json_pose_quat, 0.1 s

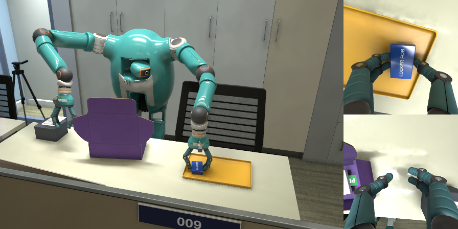R 563 -237 131, 34 3 -94, 0 -100 -3, 32, tips 0 -25 145, 12 24 147, -12 24 147. L 631 402 22, 8 3 -100, 10 -99 -2, 48, tips 0 35 146, 12 -30 147, -12 -30 147. Base. Camera 1747 442 762, -90 -13 -41, -15 99 2
{"right": {"position": [0.563, -0.237, 0.131], "rotation": [0.014, -0.985, 0.002, -0.173], "gripper": 0.032, "thumb": [0.000, -0.025, 0.145], "index": [0.012, 0.024, 0.147], "middle": [-0.012, 0.024, 0.147]}, "left": {"position": [0.631, 0.402, 0.022], "rotation": [0.011, -0.998, -0.050, -0.042], "gripper": 0.048, "thumb": [0.000, 0.035, 0.146], "index": [0.012, -0.030, 0.147], "middle": [-0.012, -0.030, 0.147]}, "base": [0.000, 0.000, 0.000]}

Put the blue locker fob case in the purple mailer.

{"right": {"gripper": 0.033, "index": [0.012, 0.024, 0.146], "middle": [-0.012, 0.024, 0.146]}, "left": {"position": [0.631, 0.403, 0.022], "gripper": 0.032, "thumb": [0.000, 0.033, 0.146], "index": [0.012, -0.028, 0.147], "middle": [-0.012, -0.028, 0.147]}}
